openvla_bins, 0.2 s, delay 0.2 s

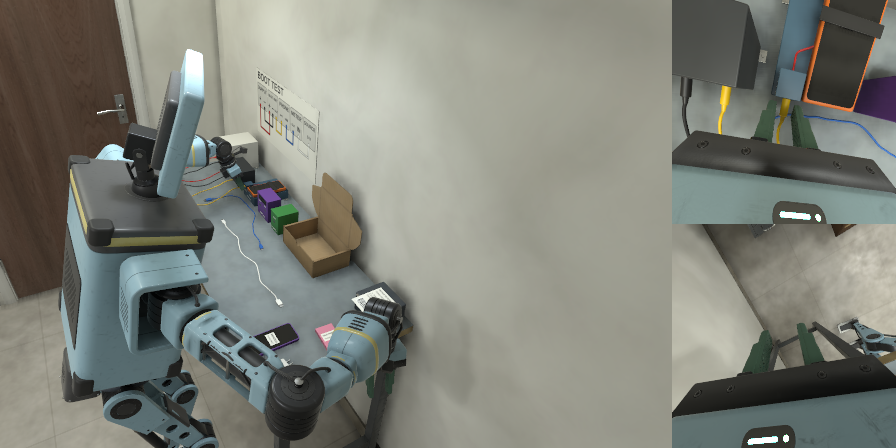R 105 401 1086, 0 94 35, -96 10 -27, 36. L -409 -165 1929, 24 67 70, 52 52 -68, 22. Base. Camera 1907, 7 -82 -57

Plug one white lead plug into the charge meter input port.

128 128 128 128 128 128 85 127 123 102 132 95 107 51 128 128 128
